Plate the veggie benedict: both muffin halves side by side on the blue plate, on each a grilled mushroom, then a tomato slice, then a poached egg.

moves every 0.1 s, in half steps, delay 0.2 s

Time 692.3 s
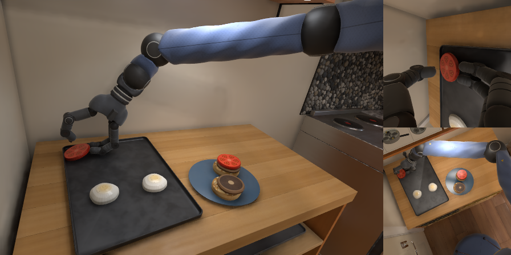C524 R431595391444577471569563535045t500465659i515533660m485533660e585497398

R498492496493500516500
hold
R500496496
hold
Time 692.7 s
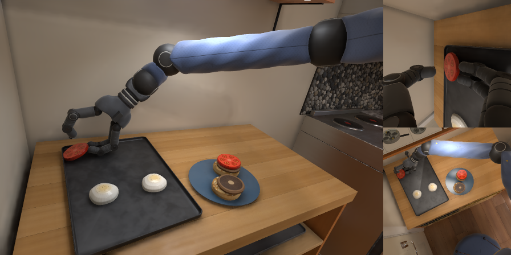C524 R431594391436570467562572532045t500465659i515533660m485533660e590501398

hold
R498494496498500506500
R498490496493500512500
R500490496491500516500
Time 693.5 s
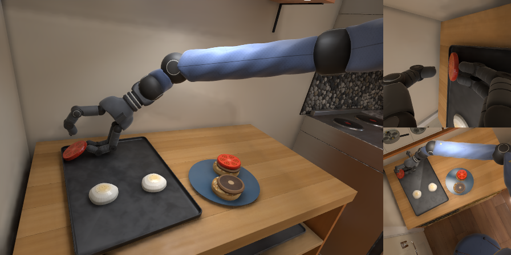C524 R430592390429560463553580527045t500465659i515533660m485533660e596506398

R500490498489500521500
R500490496489500521500m500501500
R500490498491500520500
R498490496493500518500
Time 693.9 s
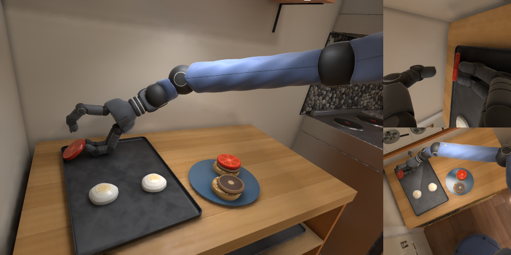C524 R430590390421547460542588521045t500465659i515533660m485532660e601513397

R498492496493500516500
R498494494
hold
hold
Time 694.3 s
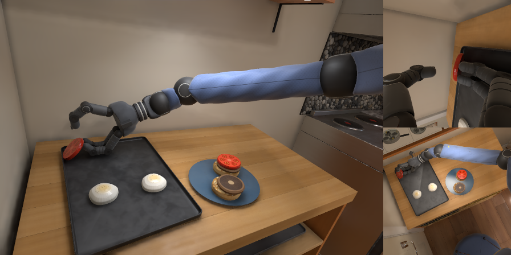C524 R430588390416534457530594516045t500466659i515533660m485533660e604520396

hold
R496500496t500507500i500495500m500495500
R492502494502500496500
R488506491507500488500i500495500m500495500
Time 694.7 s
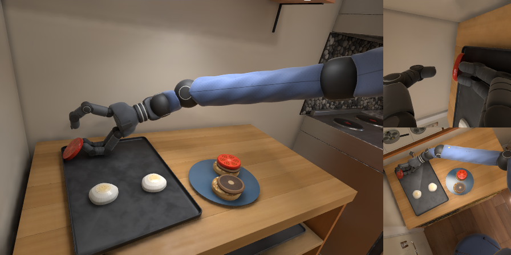C524 R430588390416533457529594515045t500466659i515533660m485533660e605521395

R486506493509502480500t500503500i500495500m500495500
R486510491511500475500t500502500i500495500m500495500
R488510491516500473500t500502500i500495500m500495500
R488510491516500471500t500502500i500495500m500495500
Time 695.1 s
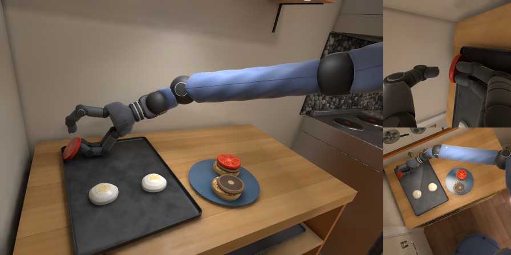C524 R427590389418541459536591518033t500472659i515527660m485528660e601517396

R490512493516500469500t500503500i500495500m500495500
R492510494516500467500t500503500i500495500m500495500
R496508496516500469500t500504500i500495500m500495500
R498502498511500479500t500504500i500495500m500495500
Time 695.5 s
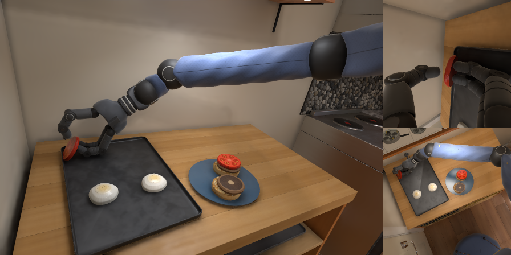C524 R425593388429560463553580527024t500475659i515521660m485522660e591507397

R502500498507500488500t500504500i500495500m500495500
R506502498t500504499i500495500m500495500
R504500498502500498500t500504499
R502500498t500504500
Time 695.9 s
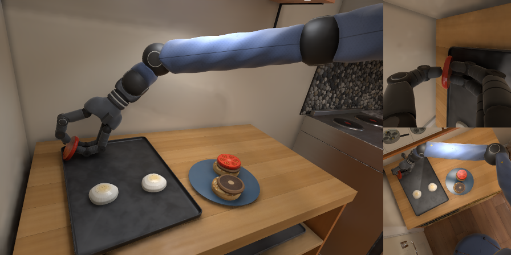C524 R425596388439573469565569533014t500479659i515516660m485516660e583500396

Rt500504500
Rt500500499
R500496496t500501499i500498499m500498499
R502492498500500502500
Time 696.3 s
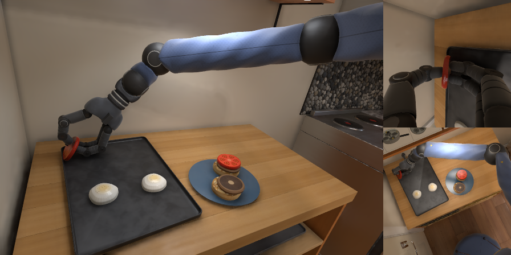C524 R426596388439573469565568533008t500483659i515513660m485514660e583500396

R502486498
R504478498498500502500m500498499
R508468498498500504500
R526460495
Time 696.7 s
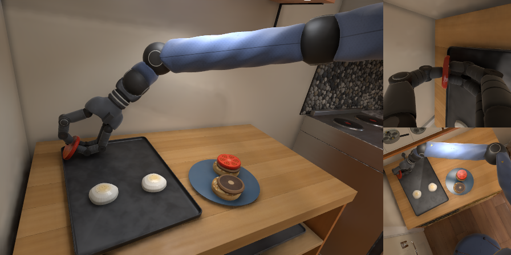C524 R426595388439573469565569533009t500482658i515513660m485514660e584499396

R547454491500504500500
R569456484500506500500
R587464479498508500500
R599478477498510500500
